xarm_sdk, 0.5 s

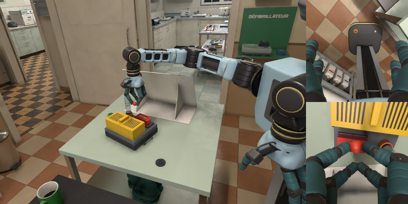R 442 -524 191, 0 1 -100, 61 -79 -1, 15, tips 19 -16 130, 19 14 131, -19 6 130, -19 -5 130. L 331 107 248, 0 0 -100, 0 -100 0, 112, tips 19 66 131, 19 -66 131, -19 -66 131, -19 66 131. Base. Camera 680 292 632, -32 -82 -47, -92 39 -5
right.set_servo_cartesian([442.3, -523.8, 191.0, -179.3, -0.3, 37.4])
right.set_gripper_position(111)
right.move_thumb(18.8, -16.3, 130.1)
right.move_index(18.6, 14.5, 130.5)
right.move_middle(-18.6, 6.3, 130.3)
right.move_ring(-18.6, -4.7, 130.2)
left.set_servo_cartesian([331.4, 106.6, 247.7, -180.0, 0.1, 0.0])
left.set_gripper_position(850)
left.move_thumb(18.6, 66.1, 131.0)
left.move_index(18.6, -66.0, 131.1)
left.move_middle(-18.6, -66.0, 131.1)
left.move_ring(-18.6, 66.1, 131.0)
base.move(0.0, 0.0, 0.0)

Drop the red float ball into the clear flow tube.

right.set_servo_cartesian([445.0, -621.1, 216.3, -180.5, 0.3, 16.0])
right.set_gripper_position(1)
right.move_thumb(18.8, -7.2, 126.8)
right.move_index(18.6, -0.7, 124.5)
right.move_middle(-18.6, -7.8, 123.4)
right.move_ring(-18.6, 8.7, 122.6)
left.set_servo_cartesian([331.5, 106.7, 247.7, -180.0, 0.1, 0.0])
